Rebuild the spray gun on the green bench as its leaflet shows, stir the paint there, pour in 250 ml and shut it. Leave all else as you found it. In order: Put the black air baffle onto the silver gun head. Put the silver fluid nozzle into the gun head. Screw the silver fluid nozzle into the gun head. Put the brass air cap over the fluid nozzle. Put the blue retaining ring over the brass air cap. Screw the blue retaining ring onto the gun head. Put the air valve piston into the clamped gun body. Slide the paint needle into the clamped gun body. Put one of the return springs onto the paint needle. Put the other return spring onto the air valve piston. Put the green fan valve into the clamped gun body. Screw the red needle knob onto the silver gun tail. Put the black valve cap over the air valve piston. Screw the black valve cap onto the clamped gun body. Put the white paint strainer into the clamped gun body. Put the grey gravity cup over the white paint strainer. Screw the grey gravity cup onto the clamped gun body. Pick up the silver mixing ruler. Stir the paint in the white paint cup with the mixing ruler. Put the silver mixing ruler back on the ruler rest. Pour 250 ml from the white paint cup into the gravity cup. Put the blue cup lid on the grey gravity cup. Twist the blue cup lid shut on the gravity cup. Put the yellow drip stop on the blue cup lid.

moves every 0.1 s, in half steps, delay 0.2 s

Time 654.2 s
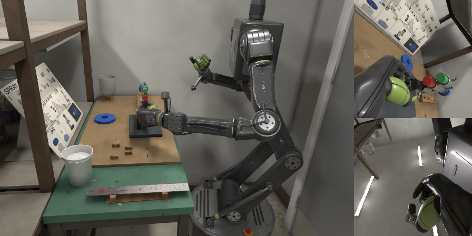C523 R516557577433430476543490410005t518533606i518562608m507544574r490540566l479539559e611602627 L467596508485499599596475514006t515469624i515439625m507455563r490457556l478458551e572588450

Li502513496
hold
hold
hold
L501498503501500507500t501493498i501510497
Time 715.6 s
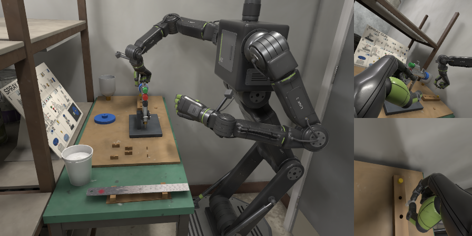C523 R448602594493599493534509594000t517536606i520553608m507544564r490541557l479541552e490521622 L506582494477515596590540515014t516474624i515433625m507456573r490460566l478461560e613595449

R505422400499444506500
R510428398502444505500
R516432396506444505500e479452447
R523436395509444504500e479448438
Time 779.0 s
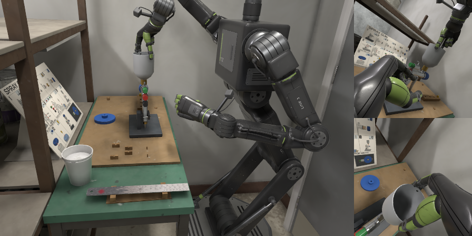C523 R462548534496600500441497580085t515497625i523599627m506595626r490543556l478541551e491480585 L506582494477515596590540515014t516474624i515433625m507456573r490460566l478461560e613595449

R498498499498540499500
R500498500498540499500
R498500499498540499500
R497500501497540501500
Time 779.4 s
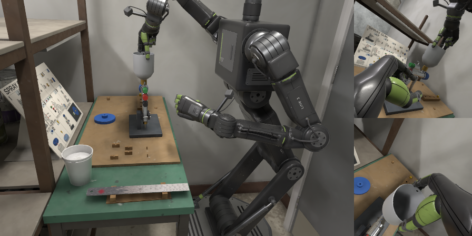C523 R463548533497600501467498594085t515497625i523599627m506595626r490543556l478541551e489481580 L506582494477515596590540515014t516474624i515433625m507456573r490460566l478461560e613595449

R499498502497540501500
R499498502498538499500
R499500502498538499500
R499500502497540501500
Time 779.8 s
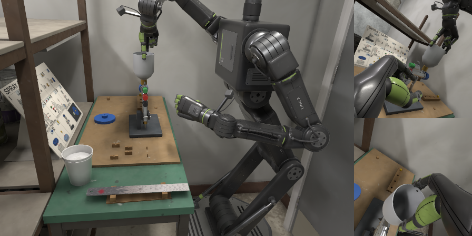C523 R463548533496600501496498600085t515497625i523599627m506595626r490543556l478541551e488482576 L506582494477515596590540516014t516474624i515433625m507456573r490460566l478461560e613595449

R499498502497540501500
R497498501498540499500
R499498502498540499500
R499498502497540501500
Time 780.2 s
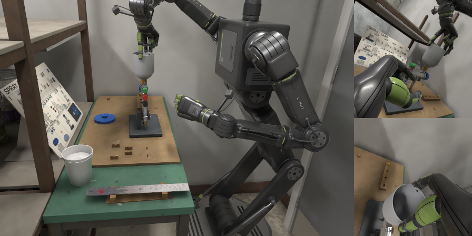C523 R463548533497600502524498597085t515497625i523599627m506595626r490543556l478541551e487484573 L506582494477515596590540516014t516474624i515433625m507456573r490460566l478461560e613595449

R499498502497540501500t504513502
R499498502497540501500
R498498504497540501500
R498498504497540501500
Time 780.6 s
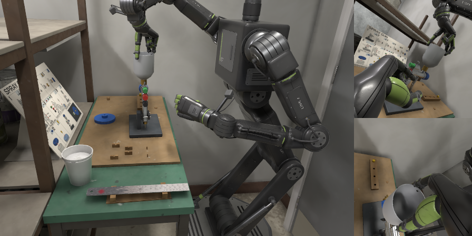C523 R463548533497600503548499588085t515497625i523599626m506595626r490543556l478541551e486485572 L506582494477515596590540516014t516474624i515433625m507456573r490460566l478461560e613595449

R498498504497540501500
R498498504497540501500
R498498504497540501500
R500498504497540501500
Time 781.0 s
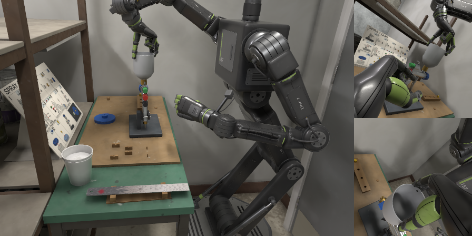C523 R462548532498600504574499567085t515497625i523599626m506595626r490543556l478541551e484487572 L506582494477515596590540516014t516474624i515433625m507456573r490460566l478461560e613595449

R500498504497540501500
R500498504497540501500
R500498504499530502500
R500498504499514502500t501513502
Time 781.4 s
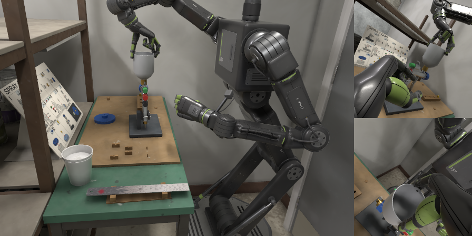C523 R462549532500600504590499543085t516497625i523599627m506595626r490543556l478541551e484488574 L506582494477515596590540516014t516474624i515433625m507456573r490460566l478461560e613595449

hold
hold
Rt502509502i500497501m500493500
Rt501503500i500499500m500498500
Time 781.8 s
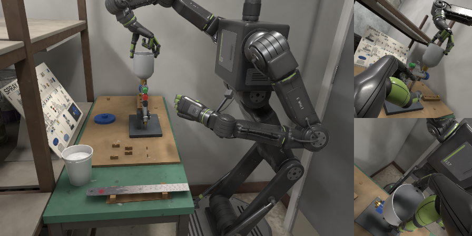C523 R462549532500600504594499534085t515496625i523599627m506595626r490543556l478541551e484489575 L506582494477515596590540515014t516474624i515433625m507456573r490460566l478461560e613595449

Rt500499500i500501500m500501500
Rt500498499i500502499m500504500
Rt501496499m500507500r500500501
Rt501495499i500505499m501511500r500499504l501498503
Ri501507498m501508500l500498505
Ri501508497r500498506
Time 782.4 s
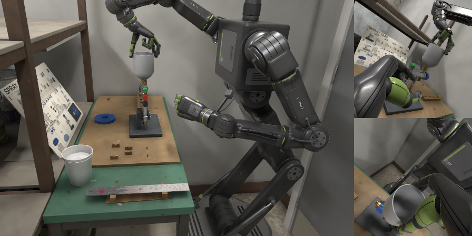C523 R462548533499600504594499534091t515493624i523599626m505599626r490543556l478541551e484489576 L506582494477515596590540515014t516474624i515433625m507456573r490460566l478461560e613595449

Rt500499500i501505499r500499505
Rr500499505l501500502
Ri500501500r500500502
Rr500500502l500500502
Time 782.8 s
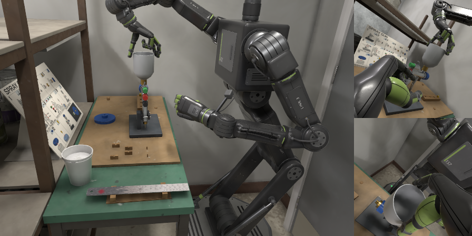C523 R462549533499600503594500534096t515489623i524605624m506606626r490540563l478539556e484489576 L506582494477515596590540515014t516474624i515433625m507456573r490460566l478461560e613595449

Rr500500501l500500502
hold
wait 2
R504498502500490500500
R503498504500452500500
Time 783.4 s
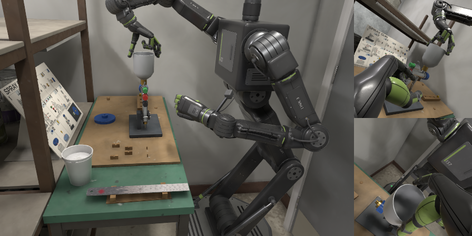C523 R462549533499600503594500534096t515488623i524606624m506606626r490540566l479539559e484489576 L506582494477515596590540515014t516474624i515433625m507456573r490460566l478461560e613595449

R504498504500412500500e505490476
R504498504501394498500
R503498504502392496500
R500498504501392498500e514476503
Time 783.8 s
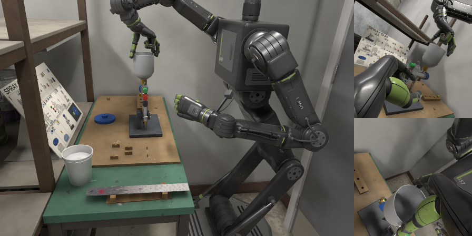C523 R462549533498600503570499571096t515488623i524606624m506607626r490540566l479539559e484488574 L506582494477515596591540515014t516474624i515433625m507456573r490460566l478461560e613595449

R499498506503392499500e527458509
R500498504503392499500e536450518
R501498503501392498500e534460535
R501498503502392496500
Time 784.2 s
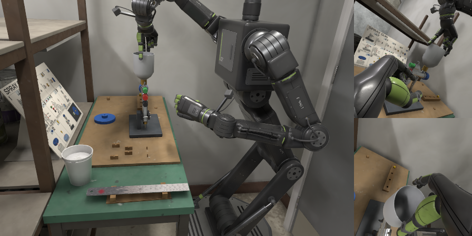C523 R462549534497600503497497600096t515488623i524606624m506607626r490540566l479539559e487483574 L506582494477515596590540515014t516474624i515433625m507456573r490460566l478461560e613595449

R501498503502392496500e517494573
R499498502501392498500
R499498502501392498500
R502498501501392498500
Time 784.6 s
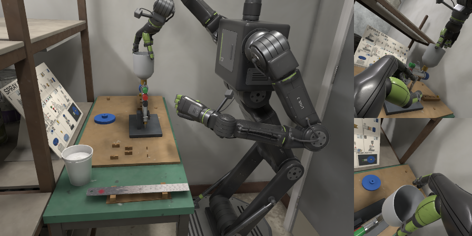C523 R462549534498600502433497574096t515488623i524606624m506607626r490540566l479539559e493477585 L506582494477515596590540515014t516474624i515433625m507456573r490460566l478461560e613595449

R502500501501392498500
R503498499501392498500
R501498498501402498500
R500498500498442499500
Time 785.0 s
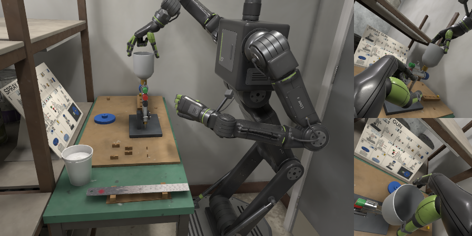C523 R462549534497600502400497493096t515488623i524606624m506607626r490540566l479539559e496485607 L506582494477515596590540515014t516474624i515433625m507456573r490460566l478461560e613595449

R500500500498480499500
hold
hold
R500498500
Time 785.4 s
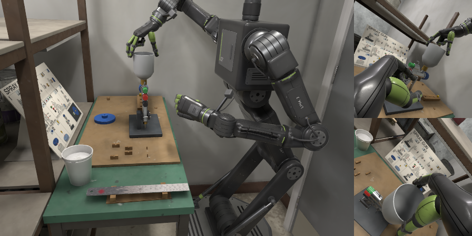C523 R462549534497600501410498457096t515488623i524606624m506607626r490540566l479539559e498494619 L506582494477516596590540515014t516474624i515433625m507456573r490460566l478461560e613595449

Rt500503501i500498501m500499500
Rt500506501i500492501m500495499
Rt500506501i500493501
Rt500506500i500496500m500496500
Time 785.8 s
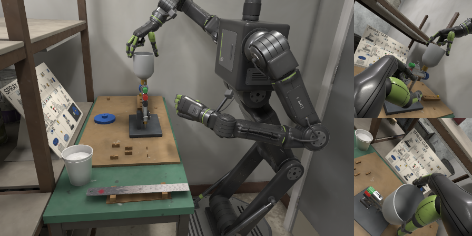C523 R462548534497600501409498458096t515490624i524605625m506606626r490540566l479539559e498494619 L506582494477515596590540515014t516474624i515433625m507456573r490460566l478461560e613595449

Rt500505500i500504499m500494500
Rt499500500
R502498501m500495500
Rt500499500m500495500
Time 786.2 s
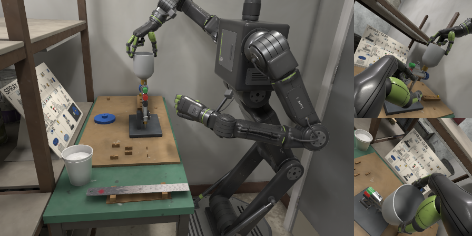C523 R461548533497600501409498458089t515496624i523601626m506598625r490540566l479539559e498494619 L506582494477515596590540515014t516474624i515433625m507456573r490460566l478461560e613595449

Rt500506501i500499500m500498500
Rt501513501i500495501m500495500r500500498l500500499
Rt501518501i500493502m500493500r500500497l501500497
R501498498500524500500t500517501i500494502m500492500r500500497
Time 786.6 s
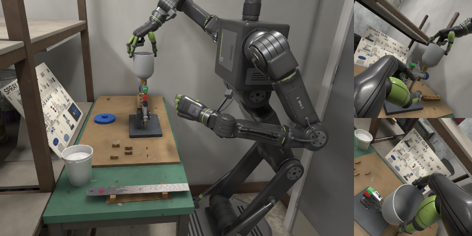C523 R461548534497600501409498458088t515496624i524603625m506596625r490540566l479539559e498494619 L506582494477515596590540515014t516474624i515433625m507456573r490460566l478461560e613595449

R499500497498562499500t500517501i500494502m500489500r500500497l501501497
R499500497498588499500i499493502r500500497
R498500499500596500500t501517501r500500497l500500498
R500500500500596500500t502518501r500500497l500500498
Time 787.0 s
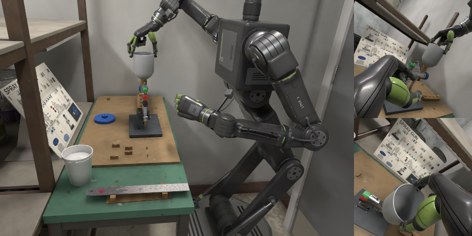C523 R462548534498600500401498485084t514498624i524600626m507596625r490540562l479540555e496491615 L506582494477515596590540515014t516474624i515433625m507456573r490460566l478461560e613595449

R500498500499596502500
R499498502499596502500i499495501r500501497l500501498
R497500501497596501500
R497500501498596499500
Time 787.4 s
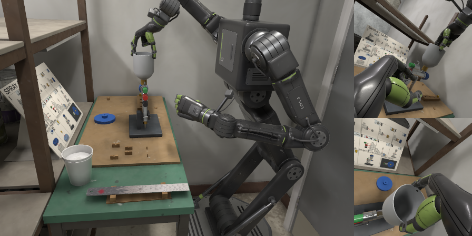C523 R462548533497600500415497553084t514497624i524599627m507595625r490540559l479540553e492482596 L506582494477515596590540515014t516474624i515433625m507456573r490460566l478461560e613595449

R500498500498596499500t505520502i500496501m500492500r499501499l500501499
R499498502497596501500
R499498502497596501500
R497498501497596501500t505520501r500501499
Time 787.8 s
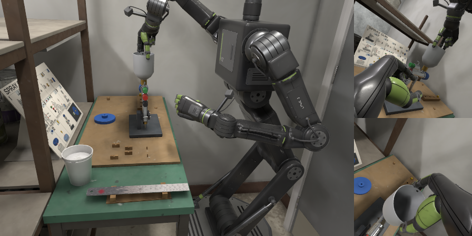C523 R462548533496600501469498595084t513497624i523598627m506594626r490541557l478541551e488482581 L506582494477515596590540516014t516474624i515433625m507456573r490460566l478461560e613595449

R496498503496596500500
R498498504496598500500
R498498504497598501500
R498498504497596501500t507519501i499496501m499490499r500501499
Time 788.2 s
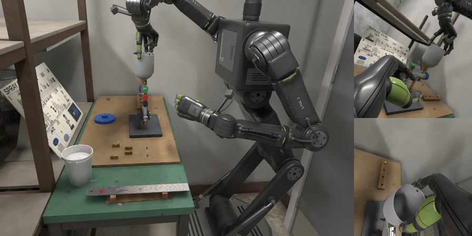C523 R462548533497600502538499593084t513498624i524599626m506595626r490542556l478542551e485485573 L506582494477515596590540516014t516474624i515433625m507456573r490460566l478461560e613595449

R501500503497596501500t510518501
R503498504500466500500
Rt516517502i497495501
Rt507518501
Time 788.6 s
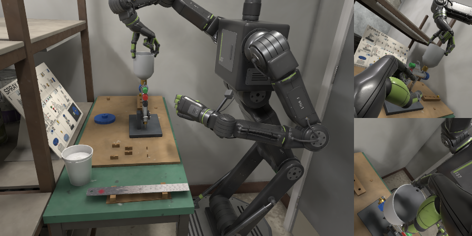C523 R462548533498600503583500556083t509499624i524599626m506595625r490543556l478542551e483489575 L506582494477515596590540516014t516474624i515433625m507456573r490460566l478461560e613595449

Rt493517501i500495501
Rt491518501i501495501m503492500
R500500504
Rt491519501i502496501
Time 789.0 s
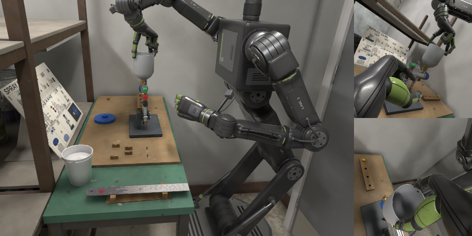C523 R462548533497600503563500578083t522498625i522599626m503594625r490543556l478542551e484488573 L506582494477515596590540515014t516474624i515433625m507456573r490460566l478461560e613595449

hold
Rt489519501
Rt493511501i501498501m502495500
Rt499502500i500499500m500499500
Rt501498500i500502499m500502500
Rt501496500m500504500
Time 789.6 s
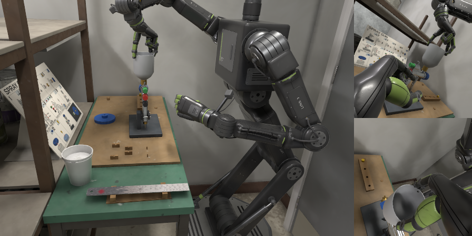C523 R462548533497600503564500577084t520497625i523599627m503594625r490543556l478542551e484488573 L506582494477515596590540515014t516474624i515433625m507456573r490460566l478461560e613595449

Rt500492499i500503499m501511500r500499501l500499501
R502498501t497492498i501504499m502511500r500499502l500500503
Rt496495499i501504499m502507500r500498506l500499503
Rt496499499i501503499m502502500r500499504l501497504
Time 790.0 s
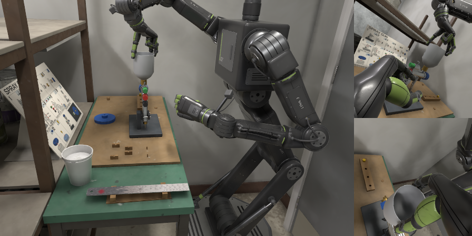C523 R462548533497600503563500578093t521492624i522600626m503600625r490543556l478541551e484488574 L506582494477515596590540515014t516474624i515433625m507456573r490460566l478461560e613595449

Ri500502499l501498505
Rr500498503l500500503
Rt499501501i500501500r500498503l500501503
Rr500499503l500500502
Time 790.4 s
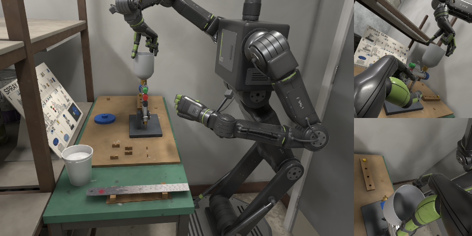C523 R462548533497600503562500578096t516487622i523605624m506607625r490541561l479539557e484488573 L506582494477515596590540515014t516474624i515433625m507456573r490460566l478461560e613595449

hold
Rr500501501
Rr500501501
Rr500501501l501500500
hold
Rr500500501
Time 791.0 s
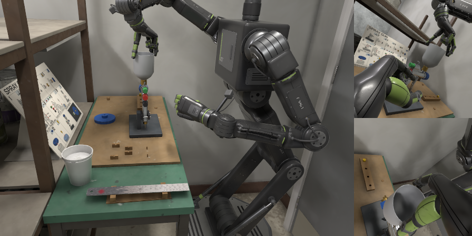C523 R462548533497600503562500578096t515488623i523606624m506607625r490540565l479539559e484488573 L506582494477515596590540515014t516474624i515433625m507456573r490460566l478461560e613595449

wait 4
R501490503
R501470503e519472489
R503452504498504499500e530454488
R513446506493518496500e529458505
R525452508486534493500e522470529
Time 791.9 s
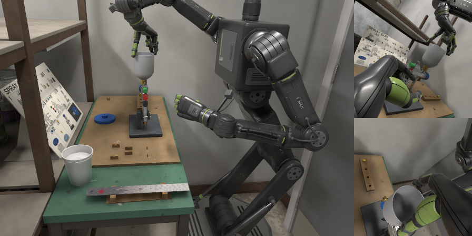C523 R462546533497600503562500578096t515488623i523606624m506607625r490540566l479539559e485486573 L506582494477515596591540515014t516474624i515433625m507456573r490460566l478461560e613595449

R541462511480548490500e519480552
R552472512480554486500e519488565
R556478508480558481500e517494569
R555484502483560480500e517498569
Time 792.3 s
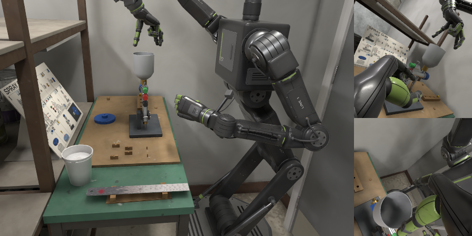C523 R467536534501600494578503562096t515488623i523606624m506607625r490540566l479539559e490479578 L506582494477515596590540515014t516474624i515433625m507456573r490460566l478461560e613595449

R552488499486558478500e518502567
R551494496488558474500e509520572
R547496494490558471500e502536577
R544498493492556467500e500544576
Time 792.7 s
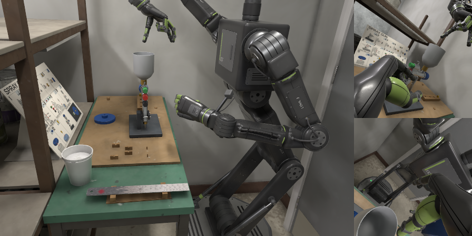C523 R479533534509597479597496524096t515488623i523606624m506607625r490540566l479539559e494478592 L506582494477515596590540515014t516474624i515433625m507456573r490460566l478461560e613595449

R540500491495554464500e505538567
R538502490497552461500e507544563
R534504490498550459500e508546560
R532508489499548457500e513542555
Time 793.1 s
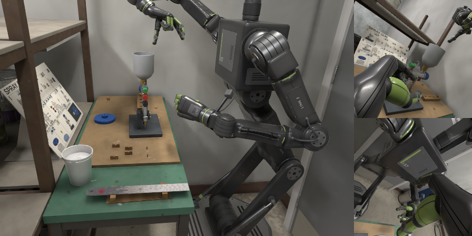C523 R488532532520593468595474484096t515488623i523606624m506607625r490540566l479539559e495485607 L506582494477515596590540515014t516474624i515433625m507456573r490460566l478461560e613595449

R528508489502544454500e508550551
R525508490502540450500e507554548
R521510490502538450500
R519512489503534448500e508552538
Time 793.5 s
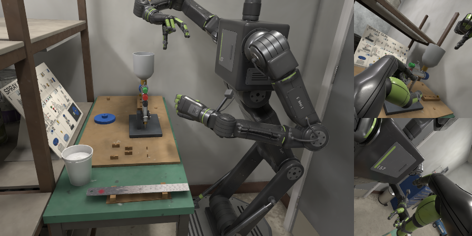C523 R496533529535584459571447453096t515488623i523606624m506607625r490540566l479539559e497495619 L506582494477515596590540515014t516474624i515433625m507456573r490460566l478461560e613595449

R519512489502532445500e509556536
R516512490503528444500
R514514494504524442500
R512514495503520439500e509556527
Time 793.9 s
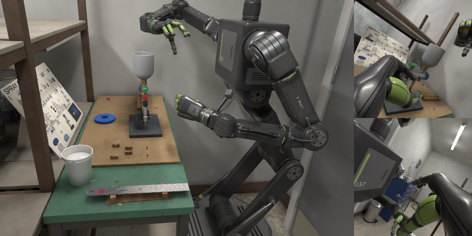C523 R500535527553568449532428438096t515488623i523606624m506607625r490540566l479539559e499506627 L506582494477515596590540515014t516474624i515433625m507456573r490460566l478461560e613595449

R510514494502518438500
R509516495502514438500
R500498500500500500500
hold
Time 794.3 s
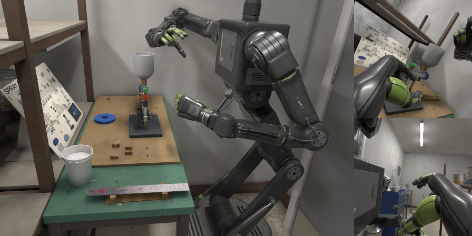C523 R503537525569541441488426434096t515488623i523605624m506607625r490540566l479539559e500516632 L506582494477515596590540515014t516474624i515433625m507456573r490460566l478461560e613595449

hold
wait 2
R501500498500500500500
R501500498500502491500
R501500494501504480500
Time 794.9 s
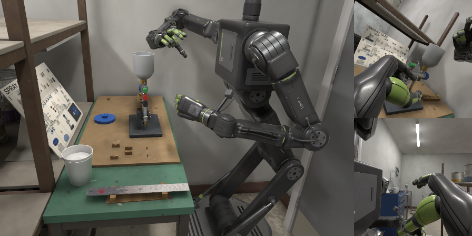C523 R503537525569541441488426434096t515488623i523605624m506607625r490540566l479539559e500516632 L506582494477515596590540515014t516474624i515433625m507456573r490460566l478461560e613595449

R499502488502504470500
R499504484502504461500
R499504479502504450500
R502506479502504443500
